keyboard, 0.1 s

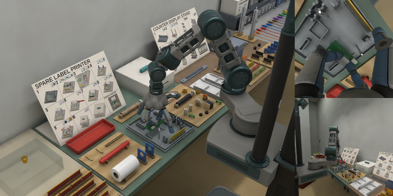R 50 1058 1322, 0 100 -1, -68 -1 -74, 16, tips 0 -18 156, 97 0 155, 0 17 156, -98 0 156. Base. Camera 1130, 1 58 82, 100 -2 0

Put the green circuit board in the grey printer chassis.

> f3 x15
